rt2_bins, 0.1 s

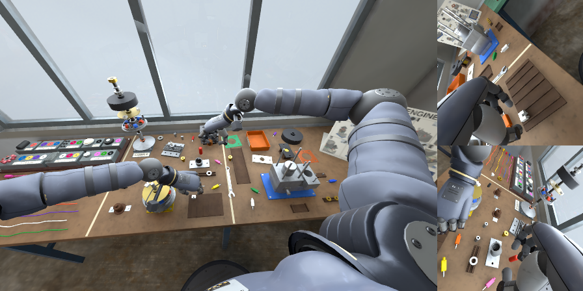R 520 -189 973, 0 0 -100, 56 83 0, 20, tips 17 22 106, 17 72 108, 6 43 74, -10 40 66, -21 39 60. L 429 -53 827, 16 -6 -98, 37 93 0, 20, tips 15 -22 124, 15 -71 125, 6 -44 74, -10 -40 66, -21 -39 60. Base. Head -24 45. Camera 125 -33 1389, 65 -29 -71, -41 -91 0

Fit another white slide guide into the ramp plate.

0 128 128 128 128 128 128 200 128 128 128 128 128 128 128 128 128 128 128 128 128 128 128 128 128 128 128 128 128 202 128 128 128 128 128 128 128 128 128 128 128 128 128 128 128 128 128 128 128 128
